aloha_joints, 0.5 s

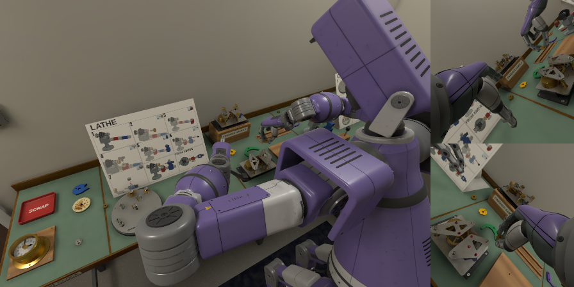R joints 92 35 -77 128 40 -87 67, 440 -17 112, 1 -1 -100, 94 33 0, 10, tips 15 34 124, 24 60 125, 6 57 125, -10 43 55. L joints 20 96 -26 139 -10 -20 85, 419 216 120, 42 -19 -89, -74 49 -45, 96, tips 15 12 123, 24 -105 124, 6 -106 125, -10 -40 66. Torso joints 445. Base. Camera -74 507 713, 66 -34 -67, -46 -89 0
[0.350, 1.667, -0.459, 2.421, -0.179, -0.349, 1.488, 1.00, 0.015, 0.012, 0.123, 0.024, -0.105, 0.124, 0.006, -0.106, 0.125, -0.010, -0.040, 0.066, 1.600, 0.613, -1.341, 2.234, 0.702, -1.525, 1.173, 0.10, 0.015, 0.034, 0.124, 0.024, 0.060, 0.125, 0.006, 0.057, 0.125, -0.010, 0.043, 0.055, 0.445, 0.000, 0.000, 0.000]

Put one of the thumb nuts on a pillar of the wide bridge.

[0.347, 1.664, -0.458, 2.420, -0.178, -0.349, 1.484, 1.00, 0.015, 0.012, 0.123, 0.024, -0.106, 0.124, 0.005, -0.106, 0.125, -0.010, -0.040, 0.066, 1.566, 0.597, -1.394, 2.228, 0.651, -1.472, 1.167, 0.00, 0.016, 0.041, 0.122, 0.023, 0.055, 0.123, 0.006, 0.053, 0.123, -0.010, 0.043, 0.055, 0.446, 0.000, 0.000, 0.000]
